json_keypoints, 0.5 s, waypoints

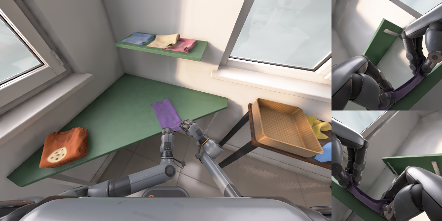R 494 -99 803, 65 60 -48, 35 33 88, 0, tips 16 36 124, 24 49 125, 6 49 125, -13 48 121. L 458 -18 804, 88 5 -47, -47 6 -88, 0, tips 17 -36 125, 24 -51 125, 6 -52 126, -13 -47 121. Base. Head 0 50. Camera 127 0 1398, 64 0 -77, 0 -100 0
{"right": {"points": [416.5, -170.8, 860.4, 490.7, -102.5, 794.5, 497.6, -96.0, 812.1], "thumb": [16.2, 36.2, 123.5], "index": [23.7, 49.3, 124.6], "middle": [5.6, 48.9, 125.2], "ring": [-12.6, 47.8, 121.2]}, "left": {"points": [352.5, -24.7, 860.0, 453.5, -17.7, 794.8, 462.9, -18.9, 812.4], "thumb": [16.5, -35.8, 124.9], "index": [23.8, -50.8, 125.0], "middle": [5.6, -51.5, 126.3], "ring": [-12.6, -47.3, 121.4]}, "base": [0.0, 0.0, 0.000], "head": [0.001, 0.881]}

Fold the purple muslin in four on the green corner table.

{"right": {"points": [416.7, -170.8, 871.9, 490.9, -102.6, 806.1, 497.8, -96.0, 823.7], "thumb": [20.8, 65.0, 110.7], "index": [22.8, 32.3, 116.6], "middle": [5.6, 39.6, 119.9], "ring": [-13.2, 47.6, 121.2]}, "left": {"points": [352.7, -24.9, 872.2, 453.6, -17.9, 807.0, 463.1, -19.1, 824.7], "thumb": [20.5, -69.9, 109.8], "index": [21.8, -31.6, 116.3], "middle": [5.6, -38.6, 119.1], "ring": [-12.1, -47.2, 121.3]}, "base": [0.1, 0.0, 0.000]}
